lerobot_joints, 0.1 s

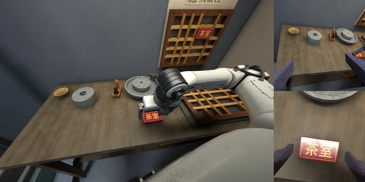R joints 76 59 -74 142 -106 100 96, 344 -223 851, 24 -7 -97, -27 -96 0, 128. L joints -15 66 87 129 -53 101 27, 274 334 1132, 64 -54 -55, -39 -84 37, 128. Torso joints 272. Base. Head -26 42. Camera 145 -36 1248, 67 -32 -67, -43 -90 0
{"right_j1.pos": 76.4, "right_j2.pos": 58.9, "right_j3.pos": -74.5, "right_j4.pos": 142.5, "right_j5.pos": -105.9, "right_j6.pos": 100.0, "right_j7.pos": 96.1, "right_grip.pos": 100, "left_j1.pos": -14.9, "left_j2.pos": 65.9, "left_j3.pos": 87.5, "left_j4.pos": 129.1, "left_j5.pos": -52.5, "left_j6.pos": 100.8, "left_j7.pos": 27.5, "left_grip.pos": 100, "t1.pos": 272.3, "forward.pos": 0.0, "left.pos": 0.0, "turn_left.pos": 0.0, "pan.pos": -25.7, "tilt.pos": 42.1}

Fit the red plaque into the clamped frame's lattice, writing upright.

{"right_j1.pos": 73.5, "right_j2.pos": 59.3, "right_j3.pos": -76.6, "right_j4.pos": 141.6, "right_j5.pos": -110.7, "right_j6.pos": 97.8, "right_j7.pos": 95.1, "right_grip.pos": 100, "left_j1.pos": -14.9, "left_j2.pos": 65.9, "left_j3.pos": 87.5, "left_j4.pos": 129.1, "left_j5.pos": -52.5, "left_j6.pos": 100.8, "left_j7.pos": 27.5, "left_grip.pos": 100, "t1.pos": 272.4, "forward.pos": 0.1, "left.pos": 0.0, "turn_left.pos": 0.0, "pan.pos": -25.7, "tilt.pos": 42.1}
